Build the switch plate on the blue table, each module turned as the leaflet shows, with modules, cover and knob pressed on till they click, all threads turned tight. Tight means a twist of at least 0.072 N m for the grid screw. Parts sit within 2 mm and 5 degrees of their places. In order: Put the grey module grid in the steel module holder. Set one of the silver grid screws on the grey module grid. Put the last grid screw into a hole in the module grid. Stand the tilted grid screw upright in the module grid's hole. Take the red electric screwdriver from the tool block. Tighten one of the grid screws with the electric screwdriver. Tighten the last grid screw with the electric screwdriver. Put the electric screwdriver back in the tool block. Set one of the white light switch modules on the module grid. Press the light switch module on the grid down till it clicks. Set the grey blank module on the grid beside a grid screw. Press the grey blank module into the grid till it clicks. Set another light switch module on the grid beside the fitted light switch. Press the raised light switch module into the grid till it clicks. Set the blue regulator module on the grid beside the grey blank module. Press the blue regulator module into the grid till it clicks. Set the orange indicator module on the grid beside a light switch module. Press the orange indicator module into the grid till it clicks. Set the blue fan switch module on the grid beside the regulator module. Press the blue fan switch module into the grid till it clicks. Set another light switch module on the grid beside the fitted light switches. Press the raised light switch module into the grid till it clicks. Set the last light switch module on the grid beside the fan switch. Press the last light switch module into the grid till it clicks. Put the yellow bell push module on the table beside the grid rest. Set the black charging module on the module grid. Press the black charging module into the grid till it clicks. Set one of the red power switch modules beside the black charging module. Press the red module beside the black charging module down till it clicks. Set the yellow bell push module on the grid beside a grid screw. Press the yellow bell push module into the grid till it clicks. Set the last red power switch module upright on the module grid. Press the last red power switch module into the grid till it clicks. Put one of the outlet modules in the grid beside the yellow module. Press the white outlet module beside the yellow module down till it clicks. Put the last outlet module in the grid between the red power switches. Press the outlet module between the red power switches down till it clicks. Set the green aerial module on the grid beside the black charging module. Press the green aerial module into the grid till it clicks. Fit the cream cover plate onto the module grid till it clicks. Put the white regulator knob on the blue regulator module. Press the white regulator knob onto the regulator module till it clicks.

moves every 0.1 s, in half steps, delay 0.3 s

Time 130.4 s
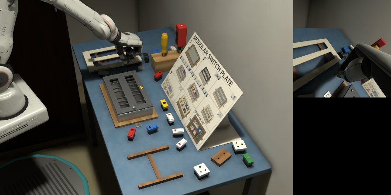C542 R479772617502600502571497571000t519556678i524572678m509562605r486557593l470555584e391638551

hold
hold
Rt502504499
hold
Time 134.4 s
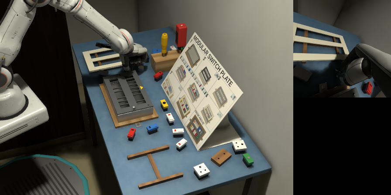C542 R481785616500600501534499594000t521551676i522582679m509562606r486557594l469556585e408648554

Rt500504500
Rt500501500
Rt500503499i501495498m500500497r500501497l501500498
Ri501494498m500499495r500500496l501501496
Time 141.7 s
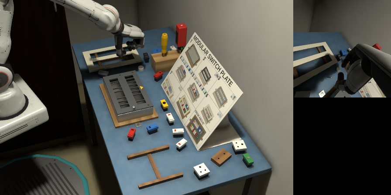C542 R480760616500600501566500575012t524541654i525587656m509561605r486557593l470556585e387636548

Rt500502499i500497499m500501499r500500499l500500499
Rt500502500i500499499m500501501r499500500l500500499
Rt500501500i500498499m500501500
Rt500502500i500498499m500500498r500501497l501500498
Rt501500500i500499500m500500501r500500501l501500500
Rt500502499i500498499m500500499r500500498l501500499
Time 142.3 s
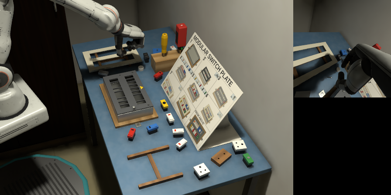C542 R480760616500600501566500575005t524547654i525584656m509562603r486557592l470556583e387636548

Rt500501501i500501501m500500503r500500502l500500502
Rl500500501
Rt500500501
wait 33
R498482499
R498472499
R498480499501496498500
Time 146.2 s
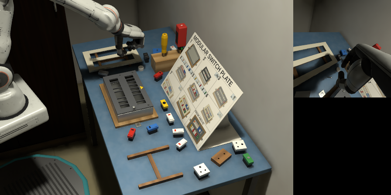C542 R480760616500600501566500575005t524548655i525585657m509561606r486557594l470556585e387636548

R500504497501490498500
R500534497501486498500
R502562497503484500500
R501580496504482498500
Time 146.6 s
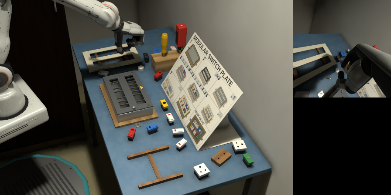C542 R480757616501600501564499577005t524548655i525585657m509561606r486557594l470556585e386636547

R501578496504482498500
R500562497504486498500
R502540497502492497500
R500518497501496498500
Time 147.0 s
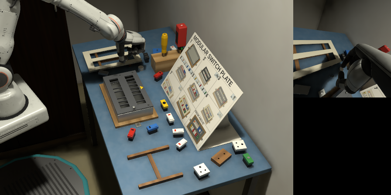C542 R480773616501600503553497585005t524548655i525585657m509561606r486557594l470556585e397641550

hold
R498498499
hold
hold
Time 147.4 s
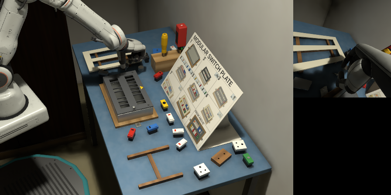C542 R480779615502600504549496587005t524548655i525585657m509561606r486557594l470556585e401643551

hold
R498512499500498500500
R498528499
R498536499501498498500
R498532499
R498528499
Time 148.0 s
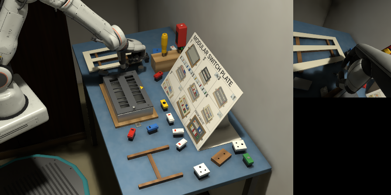C542 R480781615502600504548496587005t524548655i525585657m509561606r486557594l470556585e403644552

R500522497
R500516497500500500500
R498510499
R500506500
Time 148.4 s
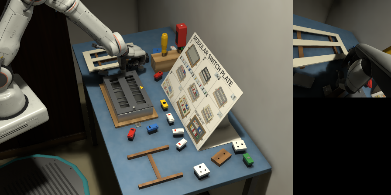C542 R480788616502600504548495588005t524548655i525585657m509561606r486557594l470556585e407647554

R498504499
hold
hold
hold
